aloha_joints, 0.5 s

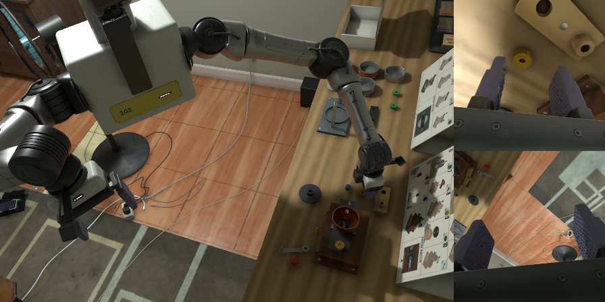R joints 110 40 -78 97 -75 97 60, 521 -168 587, 18 19 -96, 4 -98 -18, 94. L joints 44 64 -69 76 76 -64 -99, 470 533 58, 0 0 -100, 94 -34 0, 53. Torso joints 432. Camera 981 -41 1202, -60 17 -78, 42 90 -14
[0.760, 1.116, -1.207, 1.319, 1.324, -1.121, -1.724, 0.56, 1.924, 0.696, -1.362, 1.688, -1.304, 1.701, 1.048, 1.00, 0.432]

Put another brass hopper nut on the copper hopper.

[0.725, 1.123, -1.203, 1.336, 1.313, -1.091, -1.668, 0.56, 1.924, 0.696, -1.363, 1.689, -1.304, 1.701, 1.048, 1.00, 0.432]
